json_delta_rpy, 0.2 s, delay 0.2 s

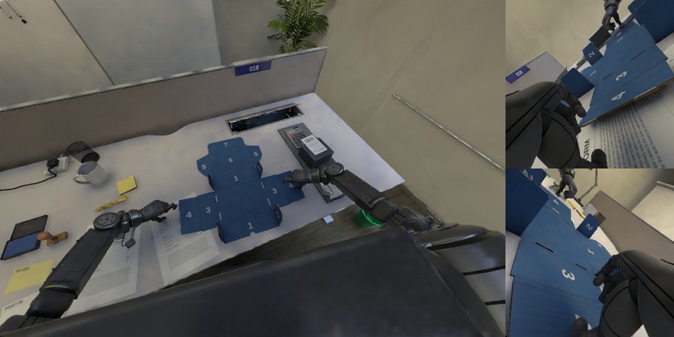R 436 -268 768, 15 34 -93, 37 85 37, 28, tips 14 11 90, 13 68 91, 5 37 62, -8 34 56, -17 33 50. L 429 262 768, 16 -34 -93, -39 84 -38, 28, tips 13 -12 90, 13 -68 91, 5 -36 62, -8 -34 55, -18 -33 50. Base. Camera 122 -17 1458, 54 -13 -83, -23 -97 0

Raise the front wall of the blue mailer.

{"left": {"grip": 0.35}}
